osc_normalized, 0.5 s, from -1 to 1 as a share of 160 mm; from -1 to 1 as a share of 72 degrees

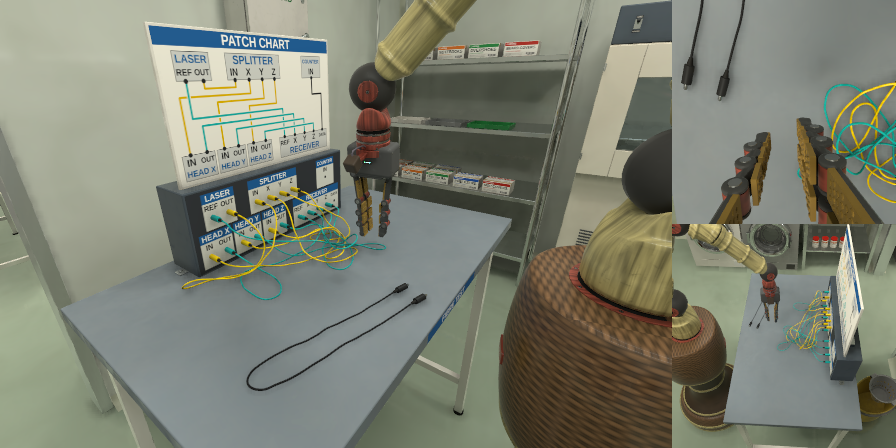R 483 -38 120, -1 -11 -99, 99 -13 1, 25. Base. Camera 294 605 418, 36 -84 -40, -92 -39 -2

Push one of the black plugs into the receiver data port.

[-0.466, 0.166, -0.270, -0.004, 0.001, -0.311, 0.61, 0.000, 0.000, 0.000]
